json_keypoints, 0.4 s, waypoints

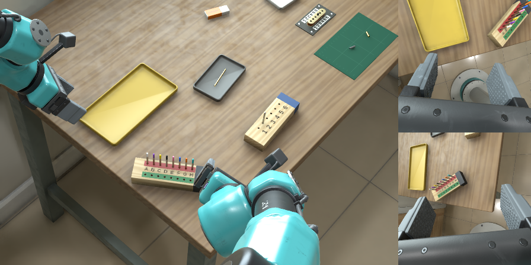R 523 -171 1016, 65 33 -68, 13 -94 -33, 94. L 539 214 944, 40 -44 -80, -50 -84 21, 71. Camera -20 -405 2002, 50 28 -82, 55 -83 5
{"right": {"points": [444.5, -210.7, 1098.6, 515.1, -117.7, 1035.1, 530.0, -224.4, 997.8]}, "left": {"points": [490.8, 266.9, 1040.0, 516.4, 175.8, 953.3, 562.1, 252.1, 934.3]}}

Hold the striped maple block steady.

{"right": {"points": [484.5, -216.6, 1083.8, 513.4, -99.4, 1028.5, 583.1, -185.1, 1000.5]}, "left": {"points": [503.3, 206.7, 1020.8, 515.2, 106.4, 941.6, 582.3, 166.3, 928.1]}}
